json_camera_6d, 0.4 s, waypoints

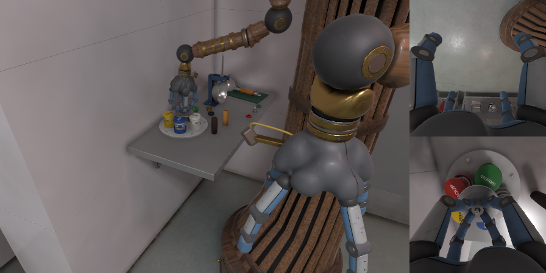R -112 -142 1429, -9 81 58, 26 59 -77, 28, tips 0 -25 179, 24 0 178, 0 23 178, -23 0 179. L 167 145 469, 1 85 53, -33 -50 80, 195, tips 0 110 179, 110 0 179, 0 -110 179, -110 0 179. Base. Camera 733, -1 -85 -53
{"right": {"position": [-0.112, -0.142, 1.429], "rotation": [0.960, -0.083, 0.267, 0.264, 0.586, -0.766], "gripper": 0.028, "thumb": [0.000, -0.025, 0.179], "index": [0.024, 0.000, 0.178], "middle": [0.000, 0.023, 0.178], "ring": [-0.023, 0.000, 0.179]}, "left": {"position": [0.167, 0.145, 0.469], "rotation": [-0.945, 0.180, -0.272, -0.326, -0.498, 0.803], "gripper": 0.195, "thumb": [0.000, 0.110, 0.179], "index": [0.110, 0.000, 0.179], "middle": [0.000, -0.110, 0.179], "ring": [-0.110, 0.000, 0.179]}, "base": [0.000, 0.000, 0.000]}

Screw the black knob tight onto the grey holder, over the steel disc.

{"right": {"position": [-0.109, -0.172, 1.415], "rotation": [0.953, -0.099, 0.286, 0.289, 0.577, -0.764], "gripper": 0.050, "thumb": [0.000, -0.034, 0.179], "index": [0.035, 0.000, 0.179], "middle": [0.000, 0.035, 0.179], "ring": [-0.034, 0.000, 0.179]}, "left": {"position": [0.167, 0.145, 0.469], "rotation": [-0.945, 0.179, -0.273, -0.326, -0.498, 0.804], "gripper": 0.195, "thumb": [0.000, 0.110, 0.179], "index": [0.110, 0.000, 0.179], "middle": [0.000, -0.110, 0.179], "ring": [-0.110, 0.000, 0.179]}, "base": [0.000, 0.000, 0.000]}
